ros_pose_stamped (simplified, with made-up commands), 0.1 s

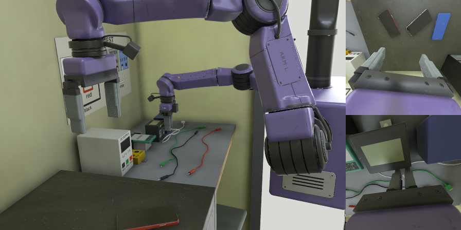R 666 -320 53, 2 1 -100, 18 -98 0, 13. L 422 405 340, 0 0 -100, 0 100 0, 94. Base. Camera 22 838 512, 45 -84 -29, -89 -46 -5
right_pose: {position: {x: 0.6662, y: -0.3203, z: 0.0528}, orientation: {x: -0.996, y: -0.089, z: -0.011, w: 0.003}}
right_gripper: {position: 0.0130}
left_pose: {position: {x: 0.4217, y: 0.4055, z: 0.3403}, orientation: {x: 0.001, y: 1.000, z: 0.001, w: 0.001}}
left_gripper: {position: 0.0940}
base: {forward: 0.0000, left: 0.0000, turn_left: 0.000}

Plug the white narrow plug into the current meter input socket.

right_pose: {position: {x: 0.6778, y: -0.3179, z: 0.0526}, orientation: {x: -0.996, y: -0.089, z: -0.024, w: 0.000}}
right_gripper: {position: 0.0000}
left_pose: {position: {x: 0.4195, y: 0.4052, z: 0.3412}, orientation: {x: 0.000, y: 1.000, z: 0.001, w: 0.002}}
